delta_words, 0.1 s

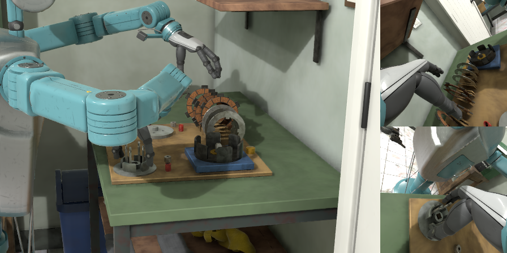R -130 518 1438, 0 100 0, -83 0 55, 80, tips 15 -1 124, 21 95 125, 4 94 125. L 25 384 1734, 23 97 -13, -83 26 49, 96, tips 15 12 123, 21 -106 124, 4 -106 125. Base. Camera 561, 0 29 96, 100 -1 0

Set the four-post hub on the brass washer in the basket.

R down 5 tipaway 0 close 1t500500500i500500500m500500500 L right 0 B500500500
